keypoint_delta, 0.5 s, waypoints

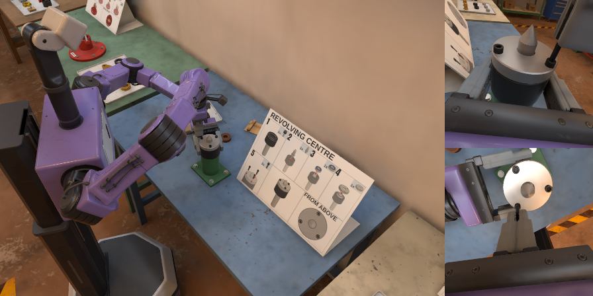R -93 881 955, 0 100 0, 26 0 -96, 4. L -56 957 945, 25 19 -95, -97 -1 -26, 74. Base. Camera 1883, -1 71 70, 100 1 0

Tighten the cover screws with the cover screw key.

R504464496501499494500499503 L500500500511501503490500498 B500500500
